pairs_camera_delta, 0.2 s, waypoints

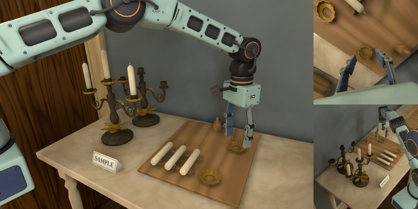R 267 104 685, 8 93 36, -36 -31 88, 71. Camera 428, -8 -93 -37

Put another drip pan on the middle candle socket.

position x=+1 y=+17 z=+6 rotation rx=+0.0 ry=-0.1 rz=+0.0
